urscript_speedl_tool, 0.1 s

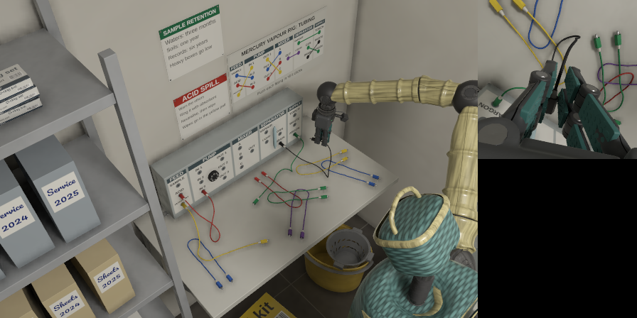R 236 1350 1434, -5 100 1, -46 -1 -89, 13. Base. Camera 1539, -5 71 71, 100 7 0

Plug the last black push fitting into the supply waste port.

speedl(in_tool([-0.134, -0.119, 0.094, -0.02, -0.04, 0.71]), a=5)
rq_move(255)
set_base([0.000, 0.000, 0.00])
